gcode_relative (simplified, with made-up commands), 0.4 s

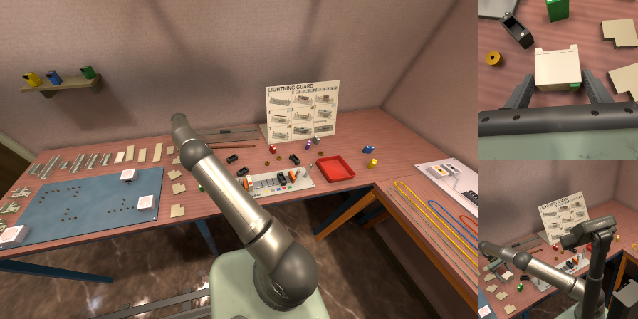R 539 243 22, -68 -19 -71, -26 96 0, 71. Base. Head -12 49. Camera 9 134 631, 65 -13 -75, -20 -98 0

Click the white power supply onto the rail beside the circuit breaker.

G91 G1 X0.1 Y0.0 Z-0.1 A0.1 B0.5 C0.0 S31.6
